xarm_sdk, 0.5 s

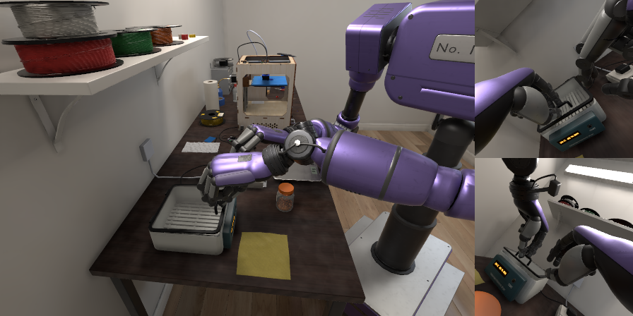R 665 -463 919, 79 -18 -59, 57 -13 81, 20, tips 26 59 217, 41 106 219, 11 105 219, -17 70 116, -37 69 105. L 814 -394 888, 26 -26 -93, -66 66 -37, 5, tips 26 -66 217, 41 -97 220, 11 -97 219, -17 -70 110, -37 -70 99. Camera 1119 126 1420, -51 -68 -53, -79 62 -3
right.set_servo_cartesian([665.2, -463.0, 918.9, 126.2, -0.1, 76.9])
right.set_gripper_position(102)
right.move_thumb(26.4, 58.8, 217.4)
right.move_index(41.2, 105.5, 219.1)
right.move_middle(10.6, 104.7, 219.1)
right.move_ring(-17.0, 70.3, 116.0)
right.move_little(-37.4, 68.6, 104.5)
left.set_servo_cartesian([813.7, -394.5, 887.5, -158.3, 0.1, -134.8])
left.set_gripper_position(23)
left.move_thumb(26.2, -66.1, 217.4)
left.move_index(41.4, -96.7, 219.7)
left.move_middle(10.6, -97.2, 219.1)
left.move_ring(-17.1, -70.4, 110.2)
left.move_little(-36.8, -69.6, 99.1)

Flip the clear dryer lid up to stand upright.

right.set_servo_cartesian([697.5, -421.3, 900.4, 126.2, 0.0, 76.9])
right.set_gripper_position(104)
right.move_thumb(26.3, 58.2, 217.4)
right.move_index(41.4, 106.2, 219.1)
right.move_middle(10.6, 104.9, 219.2)
right.move_ring(-17.0, 70.3, 116.1)
right.move_little(-37.0, 68.7, 104.6)
left.set_servo_cartesian([830.2, -411.9, 950.9, -161.5, -0.1, -134.8])
left.set_gripper_position(0)
left.move_thumb(28.4, -81.9, 212.7)
left.move_index(39.8, -88.6, 216.9)
left.move_middle(10.1, -89.2, 215.6)
left.move_ring(-17.9, -71.9, 102.0)
left.move_little(-36.9, -71.3, 92.4)
